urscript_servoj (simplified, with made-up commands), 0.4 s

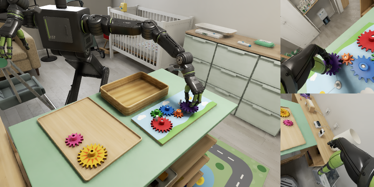R joints 106 19 -78 112 -107 102 -91, 426 -13 284, 0 0 -100, 100 0 0, 96, tips 15 -12 123, 21 106 124, 4 106 125, -13 107 122, -28 104 102. L joints 65 93 -88 52 109 -35 -1, 330 798 73, 5 0 -100, -72 -69 -4, 15, tips 14 -30 124, 23 -60 126, 6 -60 125, -10 -43 56, -22 -42 51. Torso joints 356. Camera 1101 660 605, -82 -13 -55, -18 98 5
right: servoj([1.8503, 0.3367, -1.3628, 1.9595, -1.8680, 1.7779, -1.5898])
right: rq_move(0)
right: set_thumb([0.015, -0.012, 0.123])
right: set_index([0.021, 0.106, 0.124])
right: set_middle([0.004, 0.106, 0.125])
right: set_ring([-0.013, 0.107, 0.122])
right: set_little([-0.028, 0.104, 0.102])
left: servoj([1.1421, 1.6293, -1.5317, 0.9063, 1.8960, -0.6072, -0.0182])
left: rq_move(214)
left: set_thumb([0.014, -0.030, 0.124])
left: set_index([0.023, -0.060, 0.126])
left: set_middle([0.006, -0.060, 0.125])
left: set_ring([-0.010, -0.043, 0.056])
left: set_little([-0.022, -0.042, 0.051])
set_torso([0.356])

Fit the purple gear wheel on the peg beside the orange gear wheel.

left: servoj([1.1269, 1.6170, -1.5542, 0.8928, 1.9377, -0.5798, -0.0384])
left: rq_move(255)
left: set_thumb([0.017, -0.049, 0.118])
left: set_index([0.022, -0.050, 0.122])
left: set_middle([0.006, -0.052, 0.122])
left: set_ring([-0.010, -0.043, 0.055])
left: set_little([-0.021, -0.042, 0.051])
